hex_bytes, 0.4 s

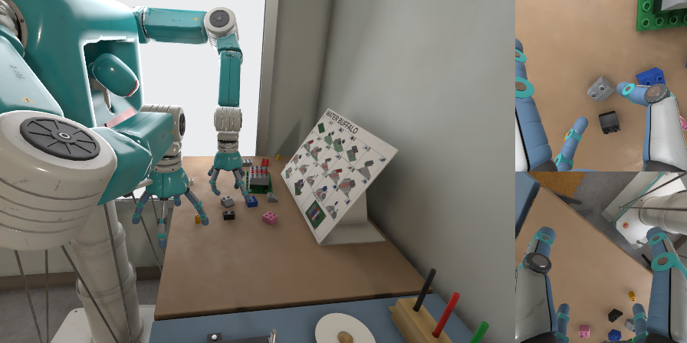R -164 367 515, 0 100 1, -5 -1 100, 126, tips 0 -73 123, 72 0 123, 0 72 123, -72 0 123. L -66 421 768, 1 100 0, 76 0 65, 53, tips 0 33 123, 96 0 108, 0 -33 123, -97 0 108. Base. Camera 478, 3 42 91, 100 -6 0

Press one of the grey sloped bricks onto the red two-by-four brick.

80080080080080080000080080080080080080080080080080080080080780D90D81E80781A941800800800800800800800800800800800800800800800
